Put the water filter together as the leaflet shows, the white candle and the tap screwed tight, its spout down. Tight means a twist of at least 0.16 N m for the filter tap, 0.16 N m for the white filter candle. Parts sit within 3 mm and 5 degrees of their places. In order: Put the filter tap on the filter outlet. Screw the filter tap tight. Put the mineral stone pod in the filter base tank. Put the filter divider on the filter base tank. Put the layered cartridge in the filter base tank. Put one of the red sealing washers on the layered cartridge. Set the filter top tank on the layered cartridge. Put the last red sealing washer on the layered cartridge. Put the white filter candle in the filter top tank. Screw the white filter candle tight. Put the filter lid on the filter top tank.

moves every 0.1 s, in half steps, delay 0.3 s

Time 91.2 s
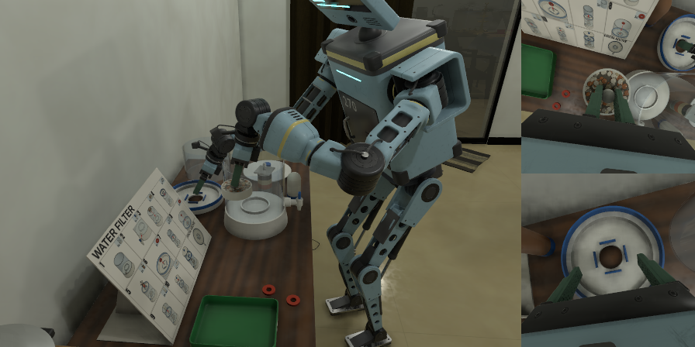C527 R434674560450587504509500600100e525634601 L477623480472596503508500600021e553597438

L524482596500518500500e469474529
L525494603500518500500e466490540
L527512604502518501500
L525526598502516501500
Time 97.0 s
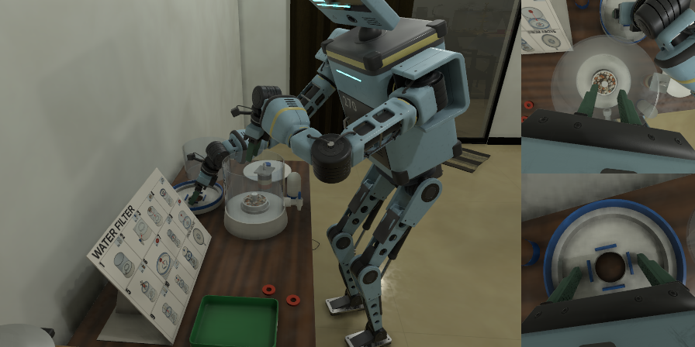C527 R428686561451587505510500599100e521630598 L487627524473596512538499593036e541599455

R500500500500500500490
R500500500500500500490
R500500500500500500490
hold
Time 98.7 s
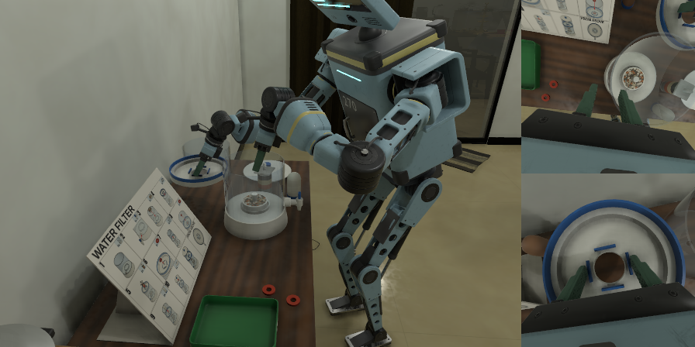C527 R435655564450587504508500600077e523632603 L493622493469595503514502599039e554596437

R535400510502498501500e481482493 L516560422499476504500
R540414503 L514568432500478506500
R538442496500498500500 L511558451500482504500
R529464488499498502500e473476534 L509540467499488504503
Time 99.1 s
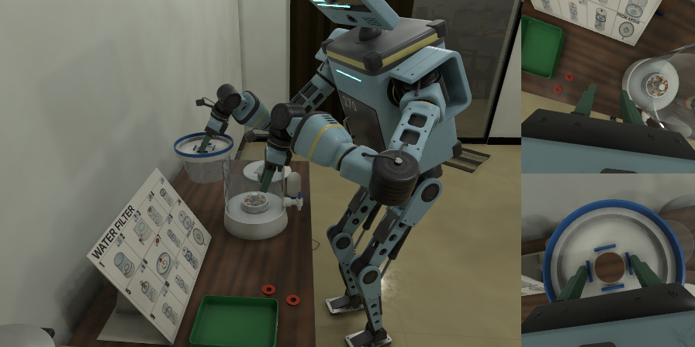C527 R441635567450587503507500600077e519630605 L497628476467594497498502600042e569597426

R524482488e446450590 L505532476499492502500
R525490497501500498500e443438598 L504530480499492502500
R527492496e459446570 L505530478499492502500
R542488482e467448545 L508542469499488502500
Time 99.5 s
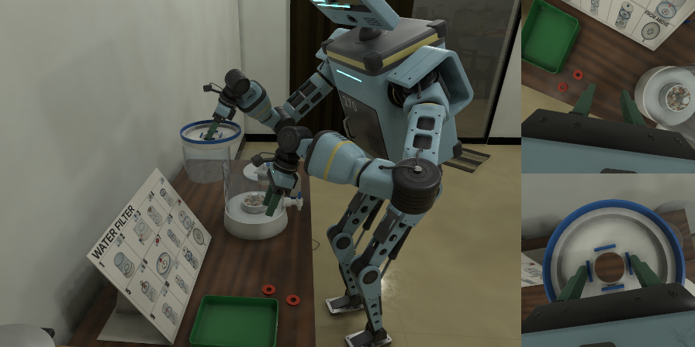C527 R449622566449586502505500600077e516627606 L499640464464593492485502599045e580600422

R567492462498498499500e467442534 L512564453500482504500
R584498447e466438514 L515582441500478506500
R584502437501498498500e469440485 L515586435500476506500
R577506427501496498500e473450459 L513588436500478506503
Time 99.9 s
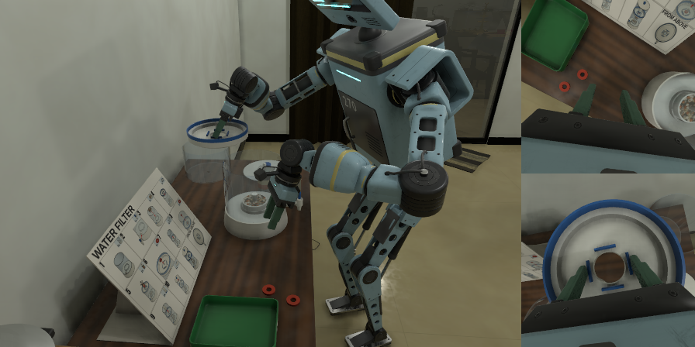C527 R455620563450586503505500600077e506615622 L500648459464593490478502597045e584602421

R569508415e480462436 L509586441500480506500
R563510409500498500500e489470420 L503580454500484504500
R558506405500498500500e491462415 L491564468499490504500
R552508413500496500500e492454423 L487548484
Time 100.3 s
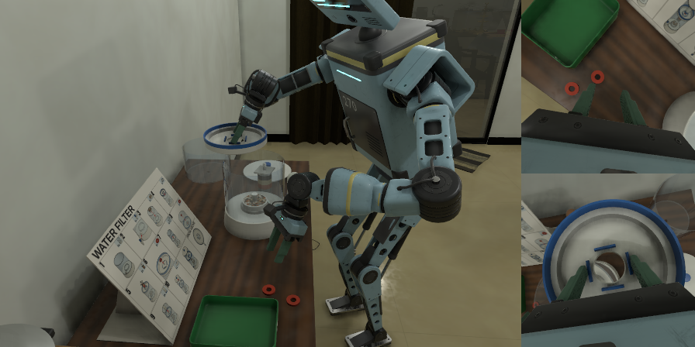C527 R474621548450586502503499600077e500603620 L503669444462591483460501592048e592605420

R541508430e494452439 L493524495
R528502453e497460458
R515500480e499478482
hold
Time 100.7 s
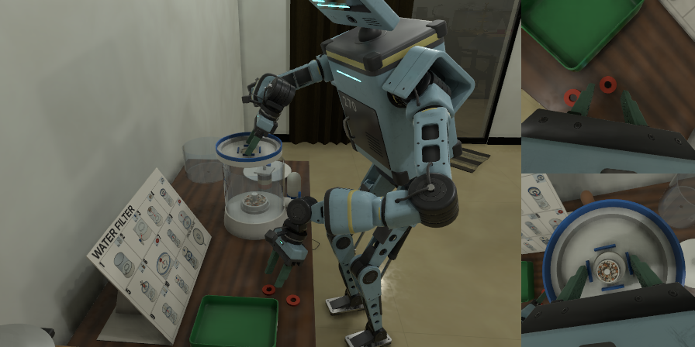C527 R485623531450586502501499600077e497595603 L502681438461590480454500589048e593610423

hold
hold
R501498498
R501500498
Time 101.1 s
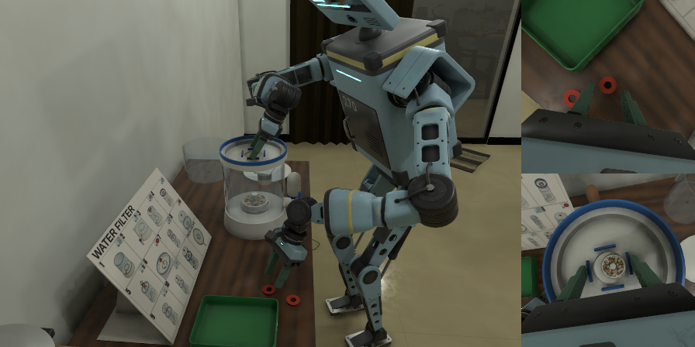C527 R489623525450587501501499600077e497589597 L502681438461590480454500589048e593611423

R498508499
R498518499497500501500e498498506
R498520499e497492507
R500516500e498490506
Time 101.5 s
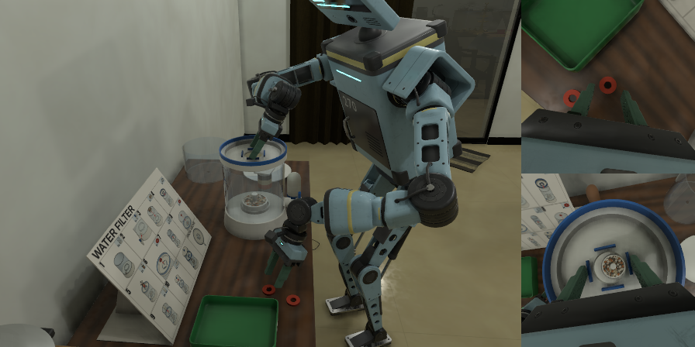C527 R489624524450587501501499600077e497589597 L502681438461590480454500589048e593611423

R500516500e497490503
R500518500e497492503
R500516500e498496499
hold
